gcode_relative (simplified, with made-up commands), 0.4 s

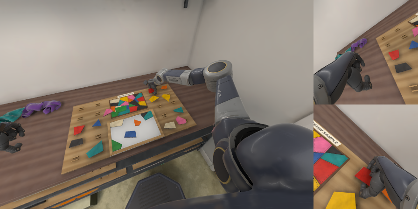R 702 -198 854, 0 4 -100, 99 15 1, 32, tips 15 15 108, 16 79 109, 6 44 74, -10 40 66, -21 39 59. L 432 417 1010, -1 0 -100, -98 -19 1, 18, tips 16 -23 106, 17 -70 107, 6 -44 74, -10 -40 66, -21 -39 60. Base. Camera 107 -25 1416, 61 -22 -76, -34 -94 0

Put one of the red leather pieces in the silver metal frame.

T1 G91 G1 X0.0 Y0.0 Z-1.0 A0.0 B0.0 C0.0 S28.1
T1 M100 (thumb) 0.1 1.4 -0.2
T1 M100 (index) 0.8 -1.3 -0.3
T1 M100 (middle) 0.0 0.0 -1.1
T2 G91 G1 X0.0 Y0.0 Z0.0 A0.0 B0.0 C0.0 S18.4
